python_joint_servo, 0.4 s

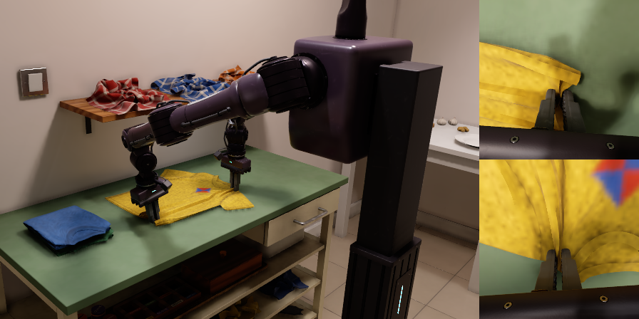R joints 72 17 -108 45 -61 3 31, 585 -195 794, 1 0 -100, 100 0 1, 6. L joints 64 22 -85 43 -65 -3 107, 583 183 795, 0 -17 -99, 0 99 -17, 9. Torso joints 806. Base. Camera -550 1043 1492, 63 -70 -33, -73 -68 4
right.servo_j([1.265, 0.305, -1.882, 0.786, -1.071, 0.059, 0.545])
right.gripper.move(0.006)
left.servo_j([1.113, 0.378, -1.479, 0.743, -1.142, -0.059, 1.867])
left.gripper.move(0.009)
torso.move(0.806)
base.move(0.000, 0.000, 0.000)

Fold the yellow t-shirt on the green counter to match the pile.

right.servo_j([1.262, 0.302, -1.884, 0.781, -1.071, 0.062, 0.543])
right.gripper.move(0.007)
left.servo_j([1.108, 0.363, -1.477, 0.736, -1.137, -0.062, 1.871])
left.gripper.move(0.003)
